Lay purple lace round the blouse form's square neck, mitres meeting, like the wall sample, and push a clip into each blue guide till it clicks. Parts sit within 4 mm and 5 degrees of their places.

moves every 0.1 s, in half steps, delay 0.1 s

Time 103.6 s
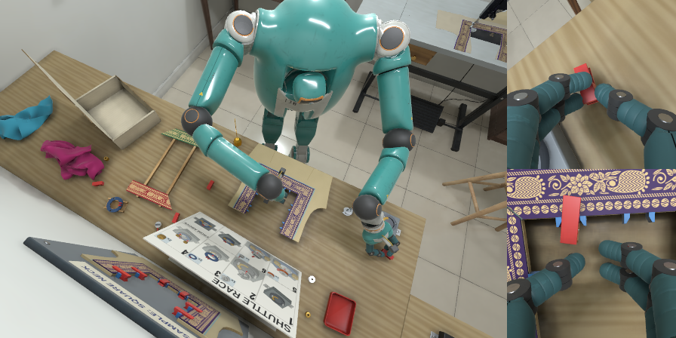C566 R525708318512596524588500452010t500487644i512514646m488514646e464646355 L614703264549574454414530459005t500512645i512492645m488486647e631670350

R509498515t500495502
R507500513
R507502511
R507502511
R509502513
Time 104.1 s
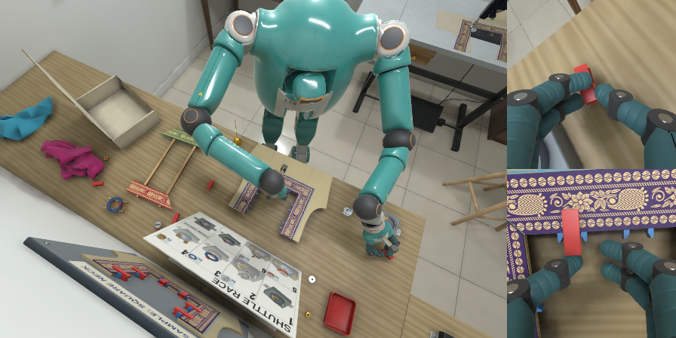C566 R526707321512597523588500452015t500483645i512516647m488516646e463647356 L614703264549574454414530459005t500512645i512492645m488486647e631670350

R511500515
R513500515
hold
hold
E491500
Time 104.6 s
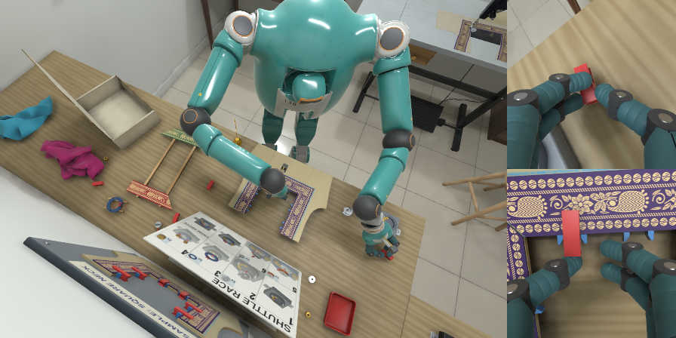C566 R527708321512597522588500453016t500483645i512516647m488516646e463647356 L614703264549574454414531459005t500512645i512492645m488486647e631670350

E468500
E436500
Rt500500501 E405500
E387500
E386500
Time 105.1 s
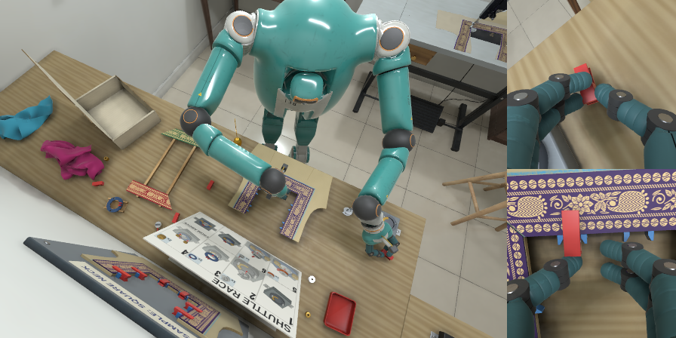C566 R527707321511597522588501453016t500483645i512516647m488516646e463647356 L614703264549575454414531459005t500512645i512492645m488486647e631670350

E404500
E437500
hold
hold
hold
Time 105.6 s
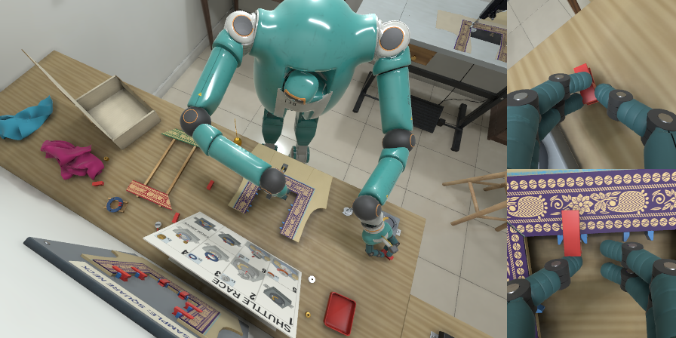C566 R527707321511597522588501453015t500483646i512516647m488516646e463647356 L614703264549574454414531459005t500512645i512492645m488486647e631670350

hold
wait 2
R503502505
R498498497
R495488493t500499500
R495474493
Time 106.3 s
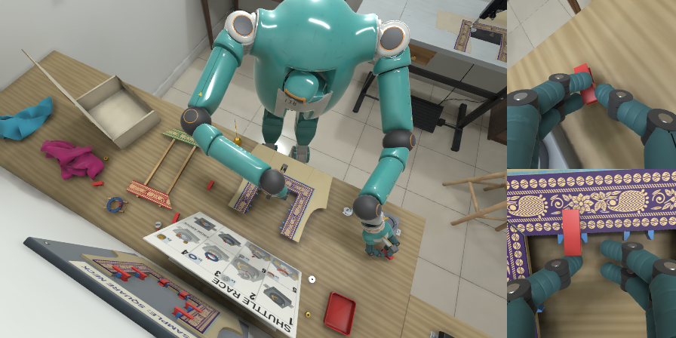C566 R526707321512596523588500453015t500483646i512516647m488516646e463647356 L614703264549574454414530459005t500512645i512492645m488486647e631670350

R489456495500500500500
R483444500501498497500t500497500i500504500m500504501
R462446504501492494500t500496500i500505500m500505501
R436458510503486491500m500505500
R416472512504484488500e436480534
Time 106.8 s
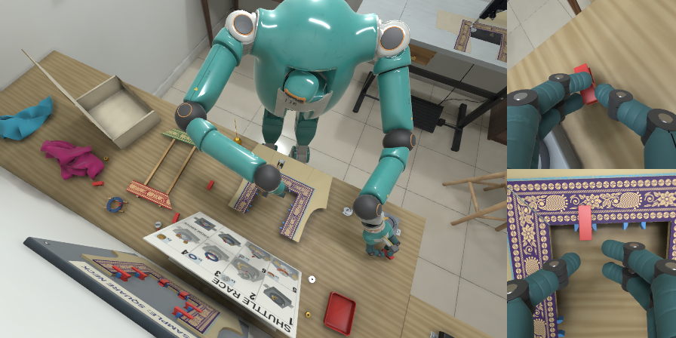C566 R522696320514596524589499455020t500480646i512518647m488518647e459641356 L615703264548574454414530459005t500512645i512492645m488486647e631670350

R403482514505482487500
R398490514505482487500
R398496514505482487500
R398502514506480488500
R399506512508480487500
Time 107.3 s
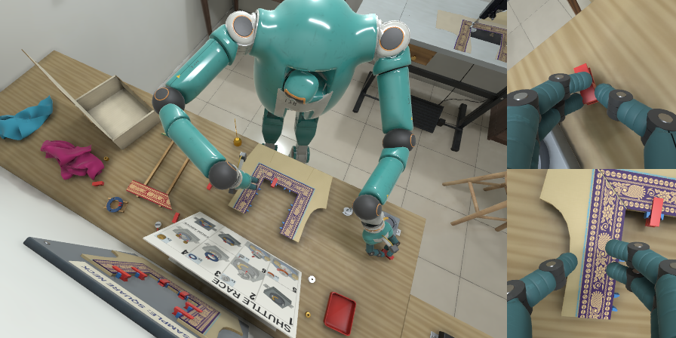C566 R496691324521593531595489470025t500478646i512521647m488521646e442638368 L614703264548574454414530459005t500512645i512492645m488486647e631670350

R399512512508480487500
R401520512506480488500
R409532512508482490500
R419540512509482492500e497508507
R441534509505486494500e501506502
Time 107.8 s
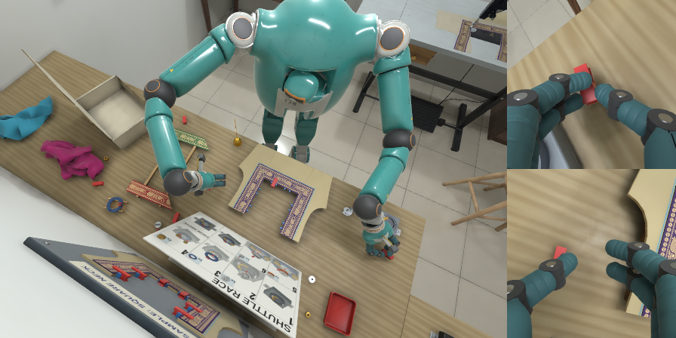C566 R469695328526587542597479486025t500478646i512521647m488521646e435640375 L614703264548574454414530459005t500512645i512492645m488486647e631670350

R463524503504490495500e503506498
R484516501
hold
hold
R500500500
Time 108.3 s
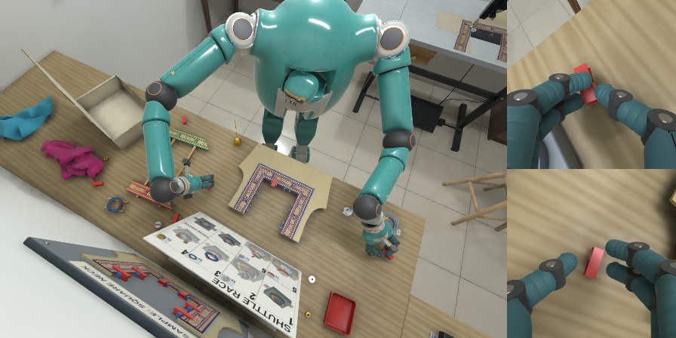C566 R460701329526585547596475493025t500478646i512521647m488521646e435641375 L614703264548574454414530459005t500512645i512492645m488486647e631670350

R501502502t500502500i500498500m500497500
R507510507t500505498i500497499m500498499
R516518513t500502500i500498500m500498500
R521524517
R519526516
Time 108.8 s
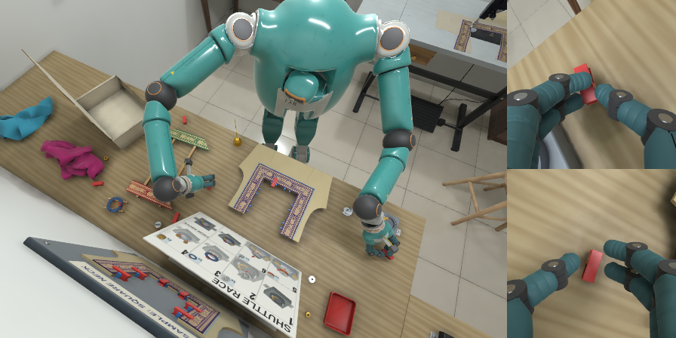C566 R462703331526585547597475493020t500481645i512519646m488519646e435642376 L614703264549574454414530459005t500512645i512492645m488486647e631670350

R512526511
R506524505
R501522502
R500518500
R500510500
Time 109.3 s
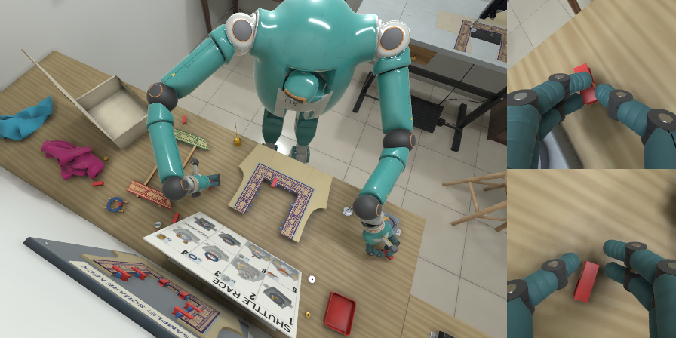C566 R465709333526585547597475492021t500480646i512519647m488519646e434645378 L614703264548574454414530459005t500512645i512492645m488486647e631670350

R500504500
Rt500505500i500496500m500496500
Rt500505500i500495500
Rt500505500i500495500m500496500
Rt500505500i500495500m500495500
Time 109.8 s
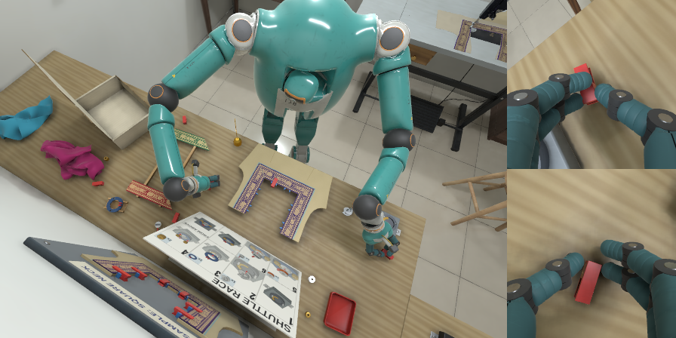C566 R465711333525585547597475492013t500485645i512515647m488516646e435646377 L614703264549574454414530459005t500512645i512492645m488486647e631670350

Ri500495500
Rm500495500
Rt500502499i500499499m500499499
Rt500505497i500498498m500496498
R500498500t500508496i500496497m500494497
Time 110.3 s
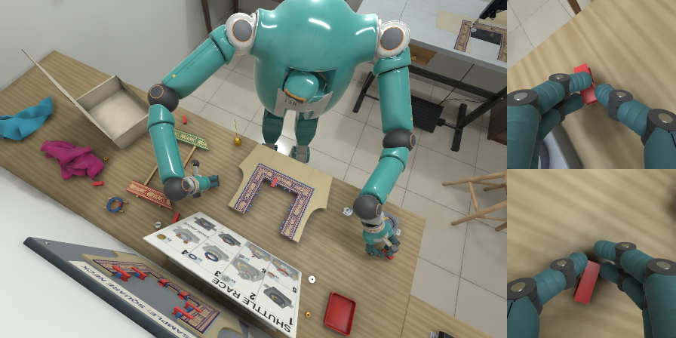C566 R465711333526585547597475493007t500488646i512510646m488514647e435646377 L614703264548574454414530459005t500512645i512492645m488486647e631670350

R500486500t500505498i500498499m500495498
R500472500t500502500i500500501m500496499
R500466500t500501500
R500468500
R500480500t500503499
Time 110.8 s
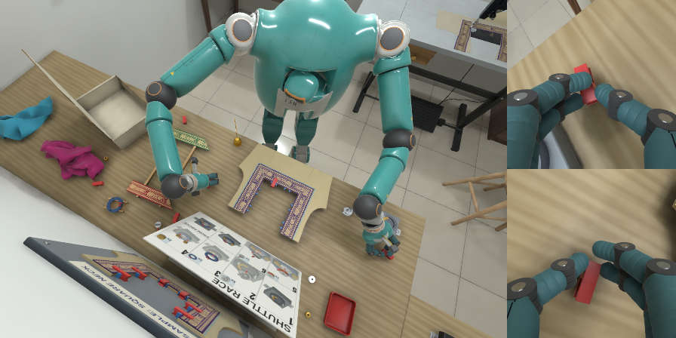C566 R465705333526585546597475493005t500489645i512509646m488514647e434644378 L614703264549574454414530459005t500512645i512492645m488486647e631670350

hold
hold
hold
R507488495500510500500
R515474490500520500500
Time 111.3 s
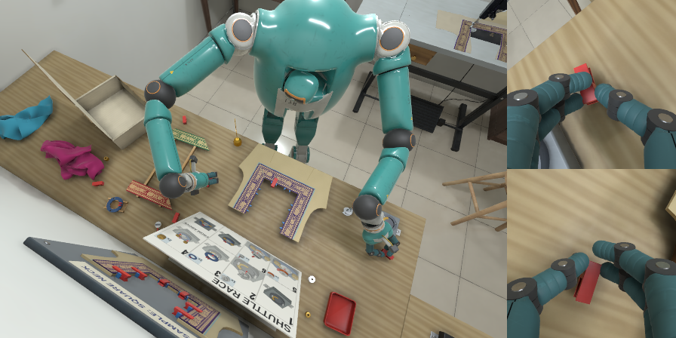C566 R465703333526585546596475492005t500489645i512509646m488514647e433643378 L614703264549574454414530459005t500512645i512492645m488486647e631670350

R524460481500534500500
R536450475499546498500i500499499m500495498
R544450469499552498500
R549458466499554498500e493480507
R558468460499556498500
